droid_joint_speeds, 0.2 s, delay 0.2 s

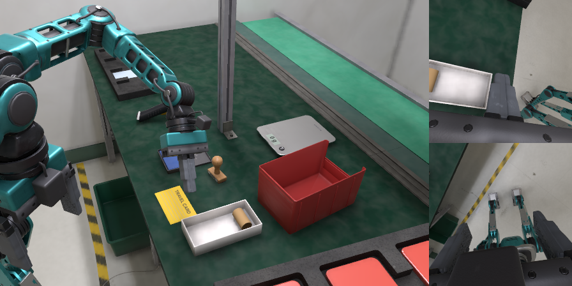R joints 106 15 -84 105 -72 96 -88, 347 6 1102, 0 0 -100, 0 -100 0, 94. L joints -6 89 -14 111 -65 41 -37, 411 327 928, 37 -55 -75, -68 -71 18, 0. Torso joints 222. Camera 701 -245 1533, -30 74 -60, 93 38 0

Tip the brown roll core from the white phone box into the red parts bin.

[0.00, -0.01, 0.00, -0.01, 0.00, 0.00, 0.00, 0.00, -0.25, -0.07, -0.22, 0.09, -0.68, -0.45, 0.11, 0.60, -0.001]
